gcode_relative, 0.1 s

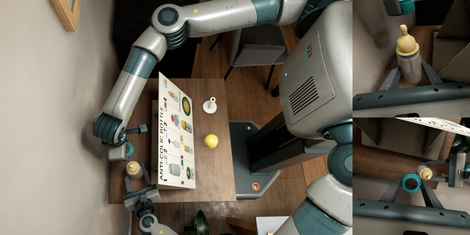R 657 124 198, 0 0 -100, -7 100 0, 61. L 636 176 56, 30 -82 -50, -94 -34 0, 61. Base. Camera 501 321 1068, -4 -35 -94, -100 1 4

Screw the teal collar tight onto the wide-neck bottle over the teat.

T1 G91 G1 X0.2 Y0.8 Z0.2 A0.0 B0.0 C0.0 S56.7
T2 G91 G1 X0.0 Y0.0 Z0.0 A0.0 B0.0 C0.0 S54.5
